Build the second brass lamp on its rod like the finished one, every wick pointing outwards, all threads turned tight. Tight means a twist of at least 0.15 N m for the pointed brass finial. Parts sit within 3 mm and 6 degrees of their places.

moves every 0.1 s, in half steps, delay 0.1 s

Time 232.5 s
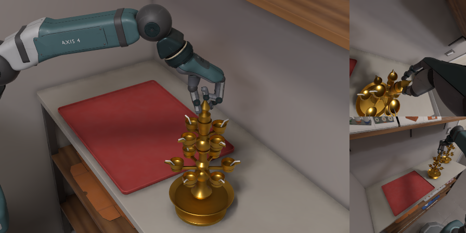C533 R519654493500600500600500495005t506532625i524559626m507544570e405628495

Rt512514496i496488496
Rt510515495
Rt505500499i497502500
Rt503497500i498504500
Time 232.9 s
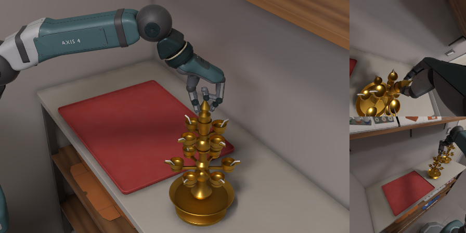C533 R519655493500600500600500495008t513530625i517561626m507544570e405628495

Rt502496500i498506500
Rt499497500i501504500
Rt492499500i507501500
Rt487503500i513497500
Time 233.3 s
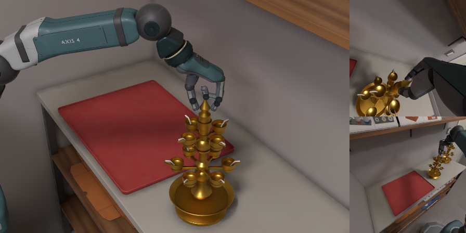C533 R518654494500600500600500495014t516526625i515566626m507544570e405628495

Rt485507500i514494500
Rt491508499i509492499
Rt500511499i500490498
Rt508513499i494487497
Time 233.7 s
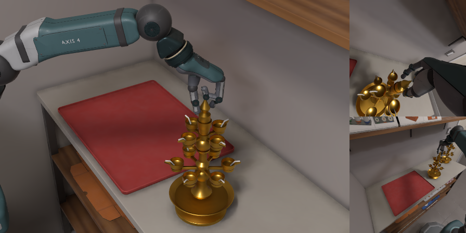C533 R518654494500600500600500495007t500531625i530561626m507544570e405628495

Rt511514498i492486496
Rt512509499i494491497
Rt513509498
Ri495491496
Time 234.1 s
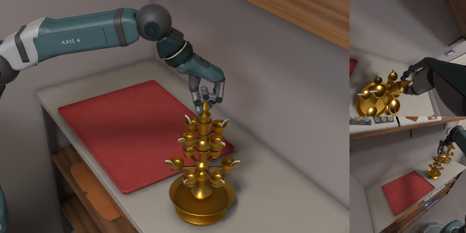C533 R518654494500600500600500495001t502535625i527557625m507544570e405628495

Rt513511497i495490495
Rt513512496i494490495
R500500500t513513496i494489495
Ri495488495
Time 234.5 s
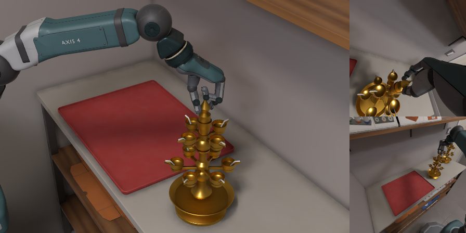C533 R519654493500600500600500495006t508531625i522560625m507544570e405628495

Rt511515495
Ri499487496
Rt503499499i498503500
Rt502496499i498506500
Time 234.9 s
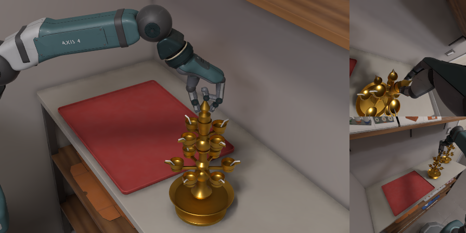C533 R519655493500600500600500495008t515530625i516561625m507544570e405628495

Rt500496500i499506500
Rt495498500i505503500
Rt488501500i511499500
Rt485506500i515494500
